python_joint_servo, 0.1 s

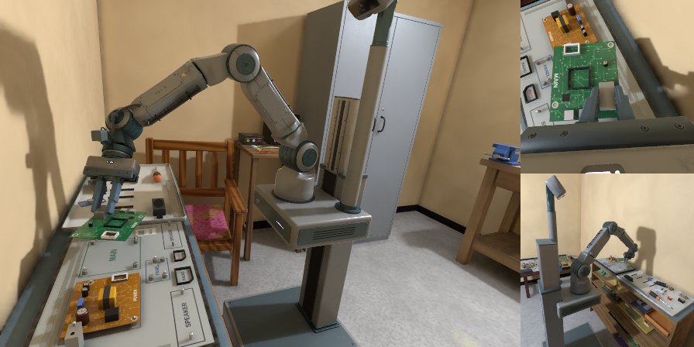R joints -12 38 -9 90 -122 -50 -103, 667 187 113, 21 59 -78, 94 -34 0, 21. Torso joints 482. Base. Camera 575 871 417, -38 -88 -30, -93 37 9
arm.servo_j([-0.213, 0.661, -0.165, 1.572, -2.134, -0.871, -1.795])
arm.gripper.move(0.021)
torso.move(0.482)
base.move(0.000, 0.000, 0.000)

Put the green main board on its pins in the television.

arm.servo_j([-0.178, 0.774, -0.135, 1.391, -2.212, -1.048, -1.877])
arm.gripper.move(0.010)
